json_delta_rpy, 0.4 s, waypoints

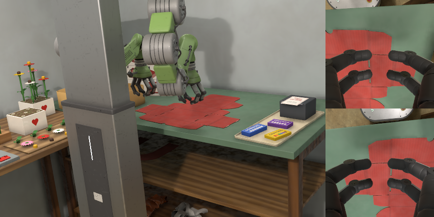R 335 -81 112, 0 0 -100, 5 100 0, 24, tips 18 -20 131, 18 20 131, -18 20 131, -18 -20 130. L 348 205 110, 0 0 -100, 5 100 0, 24, tips 18 20 131, 18 -20 131, -18 -20 131, -18 20 131. Base. Camera -1070 -1141 629, 72 63 -29, 63 -77 -9

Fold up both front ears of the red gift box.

{"right": {"position": {"x": 4.2, "y": -17.8, "z": -52.1}, "rotation": {"roll": 4.1, "pitch": -0.3, "yaw": 0.0}, "thumb": {"thumb_x": 0.0, "thumb_y": 0.2, "thumb_z": 0.0}, "index": {"index_x": 0.0, "index_y": 0.4, "index_z": 0.0}, "middle": {"middle_x": 0.0, "middle_y": 0.4, "middle_z": 0.0}, "ring": {"ring_x": 0.0, "ring_y": -0.3, "ring_z": 0.1}}, "left": {"position": {"x": 5.5, "y": 15.6, "z": -51.3}, "rotation": {"roll": -4.2, "pitch": 0.0, "yaw": 0.4}, "thumb": {"thumb_x": 0.0, "thumb_y": 0.1, "thumb_z": 0.1}, "index": {"index_x": 0.0, "index_y": -0.6, "index_z": -0.2}, "middle": {"middle_x": 0.0, "middle_y": -0.6, "middle_z": -0.2}, "ring": {"ring_x": 0.0, "ring_y": 0.7, "ring_z": -0.2}}}
